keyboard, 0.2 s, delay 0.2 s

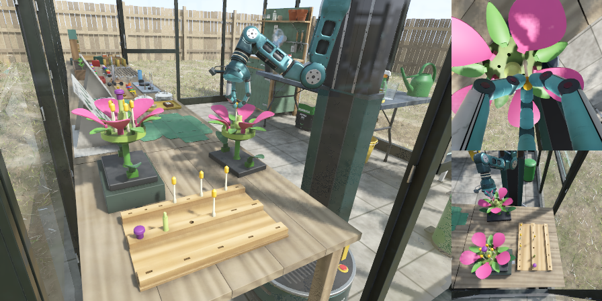R 53 270 1033, 5 100 6, 67 -8 73, 6, tips 0 -10 151, 11 6 151, -10 6 152. Base. Camera 509, 2 41 91, 100 -4 0

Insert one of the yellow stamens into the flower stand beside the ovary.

> a1 f5 z13
